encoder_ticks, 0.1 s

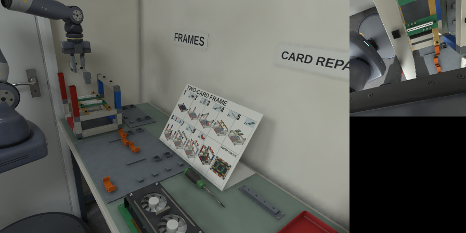R joints -7 5 97 0 78 -70, 383 40 309, 0 -1 -100, 98 -21 0, 25. Torso joints 516. Base. Camera -63 -953 547, 68 61 -41, 68 -73 5
1964,2106,3149,2043,2939,1247,25,516,0,0,2048

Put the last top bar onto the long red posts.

1868,2083,3167,2047,2944,1341,0,516,0,0,2048
